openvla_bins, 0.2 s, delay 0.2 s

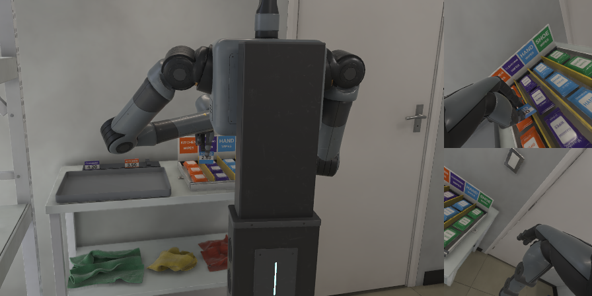R 386 -109 1549, -2 97 24, -10 -24 97, 96, tips 17 -13 122, 29 106 123, 6 107 125, -18 107 121. L -59 18 1591, -2 97 24, 20 24 -95, 0, tips 17 -38 124, 24 -54 125, 6 -55 125, -13 -42 58. Base. Camera 511, 2 -97 -24

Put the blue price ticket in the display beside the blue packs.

128 128 128 128 128 128 255 128 128 128 128 128 128 128 128 128 128 128 128 162 133 112 128 128 128 0 128 128 128 128 128 128 128 128 128 128 128 128 128 128 128
